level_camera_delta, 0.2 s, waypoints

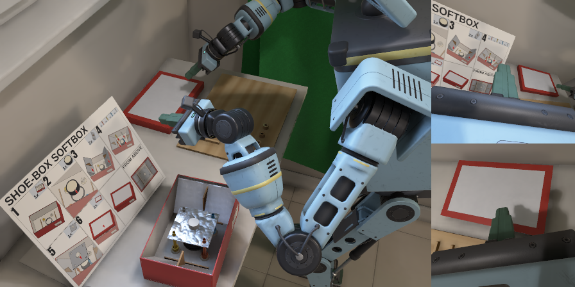R -93 919 1323, -69 73 0, 1 1 100, 0. L -125 728 857, -79 34 51, 47 -18 86, 0. Base. Camera 1027, 0 69 73, 100 0 0

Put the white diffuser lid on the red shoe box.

R489508552500519499501 L479524544495496495500 B500500500
